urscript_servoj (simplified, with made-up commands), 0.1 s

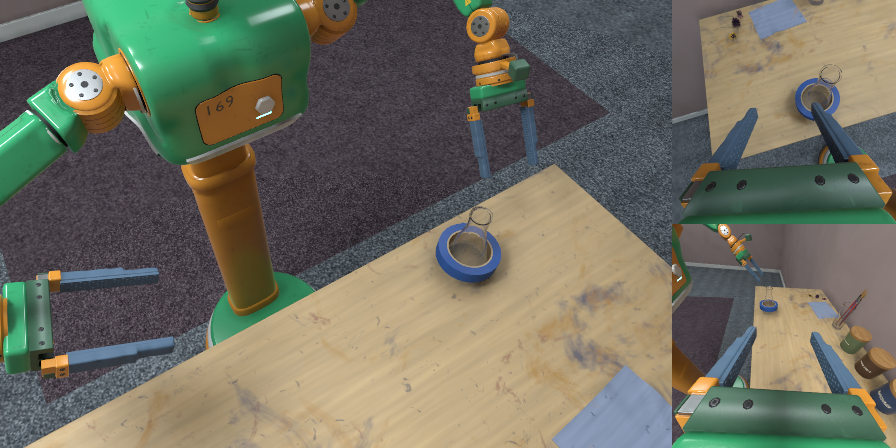R joints 65 72 -44 71 -37 93 -73, 381 -222 316, 17 91 -37, 98 -17 3, 80. L joints 47 119 -74 117 -57 22 -33, 341 377 165, 66 -14 -74, -21 -98 0, 80. Torso joints 854. Camera 704 -189 840, -49 30 -81, 52 85 0
right: servoj([1.1403, 1.2611, -0.7621, 1.2359, -0.6460, 1.6306, -1.2821])
right: rq_move(0)
left: servoj([0.8237, 2.0799, -1.2866, 2.0449, -0.9956, 0.3795, -0.5795])
left: rq_move(1)
set_torso([0.854])

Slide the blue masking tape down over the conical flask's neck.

halt
